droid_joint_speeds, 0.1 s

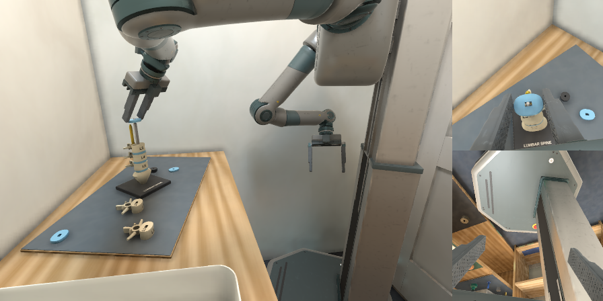R joints 44 -13 147 130 -44 -99 -56, 45 -220 767, -10 52 -85, -99 0 12, 128. L joints 76 57 -87 118 -135 62 60, 681 276 1071, 63 -12 -77, -18 -98 0, 46. Torso joints 846. Base. Camera 111 863 1192, 36 -88 -31, -93 -37 -2

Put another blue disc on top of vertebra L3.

[0.00, 0.00, 0.00, 0.00, 0.00, 0.00, 0.00, 0.00, -0.05, 0.00, 0.00, -0.01, -0.05, -0.03, 0.02, 0.72, 0.000, 0.000, 0.000, 0.00]
